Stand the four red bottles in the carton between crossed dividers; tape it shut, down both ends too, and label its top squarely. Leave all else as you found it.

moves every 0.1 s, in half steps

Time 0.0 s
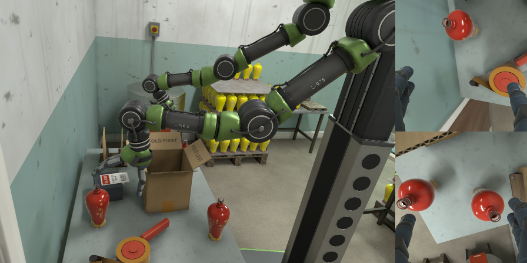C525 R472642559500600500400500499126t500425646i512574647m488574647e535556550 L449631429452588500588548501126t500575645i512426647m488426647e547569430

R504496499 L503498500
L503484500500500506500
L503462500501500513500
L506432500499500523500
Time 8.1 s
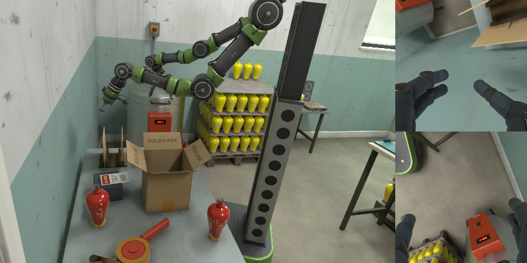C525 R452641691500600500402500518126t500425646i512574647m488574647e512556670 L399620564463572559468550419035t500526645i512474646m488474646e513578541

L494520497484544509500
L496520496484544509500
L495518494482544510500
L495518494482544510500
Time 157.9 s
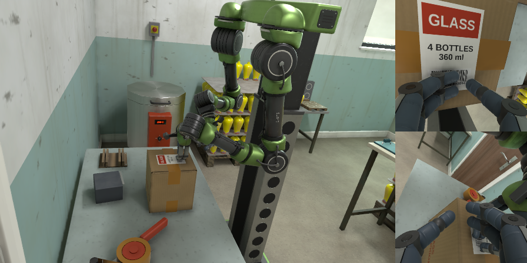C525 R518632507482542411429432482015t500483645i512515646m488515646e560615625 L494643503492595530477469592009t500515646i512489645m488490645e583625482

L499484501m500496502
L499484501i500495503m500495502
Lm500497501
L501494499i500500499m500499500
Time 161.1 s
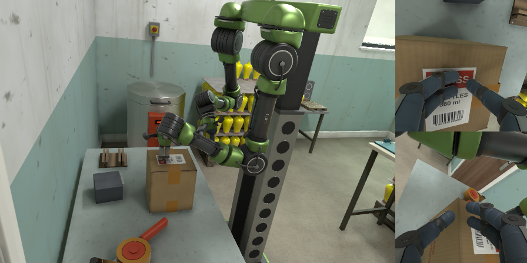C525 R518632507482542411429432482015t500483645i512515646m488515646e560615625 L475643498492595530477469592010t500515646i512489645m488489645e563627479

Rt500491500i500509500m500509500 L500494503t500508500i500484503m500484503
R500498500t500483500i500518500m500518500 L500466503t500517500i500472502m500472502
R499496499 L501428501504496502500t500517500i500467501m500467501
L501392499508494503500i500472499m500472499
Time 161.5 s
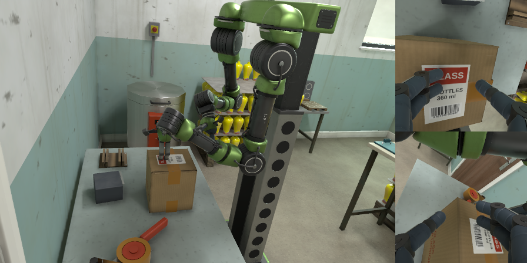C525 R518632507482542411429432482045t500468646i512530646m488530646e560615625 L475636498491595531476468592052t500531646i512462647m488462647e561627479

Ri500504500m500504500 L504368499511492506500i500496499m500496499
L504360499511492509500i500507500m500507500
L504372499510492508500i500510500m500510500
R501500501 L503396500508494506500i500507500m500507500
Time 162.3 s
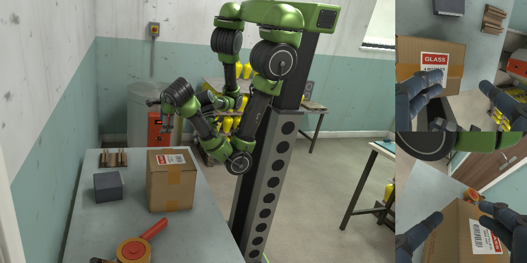C525 R518631507482542411429432482049t500466646i512532646m488532646e560615625 L475608498484592537473460588050t500534646i512467647m488467647e547626475

hold
hold
hold
hold
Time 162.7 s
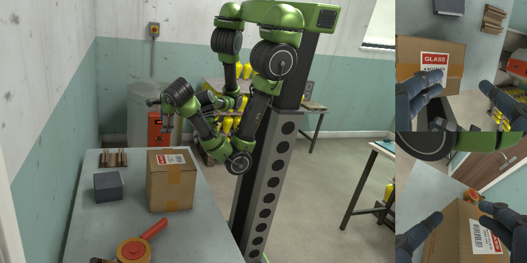C525 R518631507482542411429432482049t500466646i512532646m488532646e560615625 L475608498485592537473460588050t500534646i512467647m488467647e547626475

hold
hold
hold
hold
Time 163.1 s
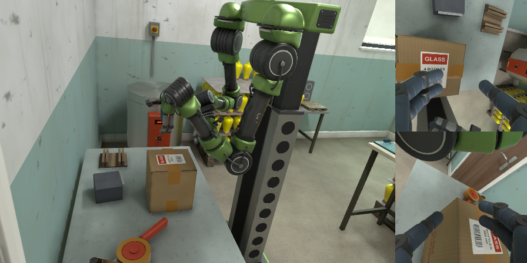C525 R518631507482542411429432482049t500466646i512532646m488532646e560615625 L475608498485592537473460588050t500534646i512467647m488467647e547626475

done
